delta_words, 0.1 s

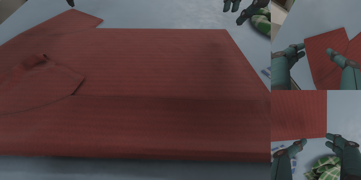R 261 160 363, 0 100 2, 5 -2 100, 47, tips 0 -32 145, 12 32 147, -12 32 147. L -212 153 463, 1 91 41, 60 32 -73, 54, tips 0 35 145, 12 -35 147, -12 -35 147. Base. Head 0 54. Camera 1033, 0 81 58, 100 0 0

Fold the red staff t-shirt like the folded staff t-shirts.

R down 2 away 5 tipaway 0 open 1t500499500i500499500m500499500 L left 3 down 2 away 7 ccw 7 tipright 3 close 1t500500500i500500500m500500500
